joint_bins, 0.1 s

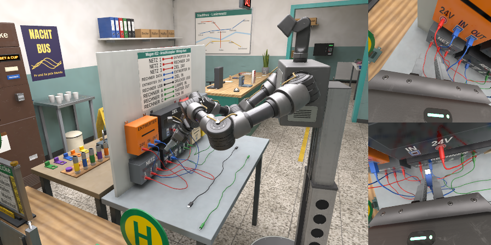R joints 45 -8 -38 80 9 -103 40, 654 -23 1111, 43 -9 -90, -21 -98 0, 15. L joints 64 35 -62 99 -76 -52 138, 655 241 1114, 64 1 -76, 7 -100 5, 27. Torso joints 934. Base. Camera 268 1319 1622, 25 -91 -32, -97 -26 -3

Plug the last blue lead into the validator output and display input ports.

128 129 129 129 128 128 128 0 129 128 125 129 130 126 133 62 129 128 128 128
